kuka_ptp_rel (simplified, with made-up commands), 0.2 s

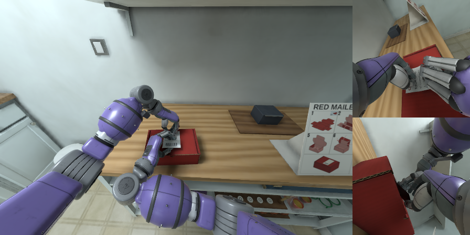R joints 53 -2 -74 93 -65 -109 41, 474 5 106, 50 -72 -48, 76 9 64, 23, tips 18 27 123, 21 66 125, 4 65 125, -12 64 121. L joints 75 12 -37 76 64 -89 -35, 541 4 95, -11 3 -99, -25 97 5, 4, tips 15 -37 125, 21 -57 125, 4 -55 124, -13 -57 122. Torso joints 463. Base. Head -3 39. Camera 157 -4 501, 78 -4 -63, -5 -100 0

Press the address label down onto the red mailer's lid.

R: PTP_REL {A1 0.01, A2 -0.01, A3 0.03, A4 -0.06, A5 0.04, A6 0.04, A7 0.03}
R: GRIP(30.0)
R: SET_thumb({thumb_x -0.7, thumb_y -1.1, thumb_z 0.9})
R: SET_middle({middle_x 0.0, middle_y 1.1, middle_z 0.8})
L: PTP_REL {A1 0.04, A2 -0.03, A3 0.00, A4 -0.14, A5 0.01, A6 0.02, A7 -0.07}
L: GRIP(8.7)
L: SET_middle({middle_x 0.3, middle_y -1.0, middle_z 0.0})
